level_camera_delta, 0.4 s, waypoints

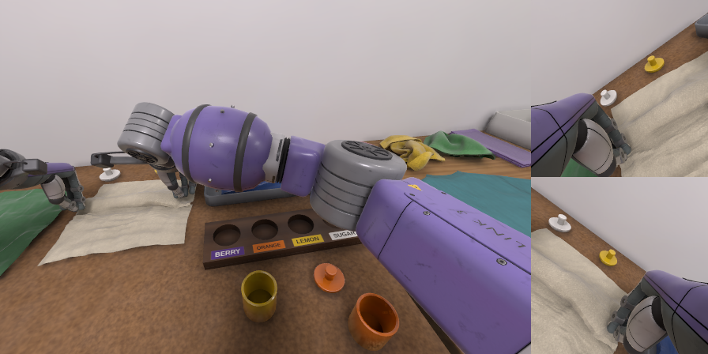R -203 325 391, 0 100 0, -20 -1 98, 0, tips 12 43 120, 23 44 123, 4 50 125, -13 51 122. L -415 325 347, 0 100 1, 20 1 -98, 0, tips 14 -43 121, 22 -47 124, 4 -47 123, -13 -51 122. Base. Head -12 35. Camera 366, 0 58 81, 100 0 0

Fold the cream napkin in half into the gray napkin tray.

R500500500501500500546t501466504i502537505m499533502r500527502 L500501502500500500542t500532503i503467503m498464504r500474502
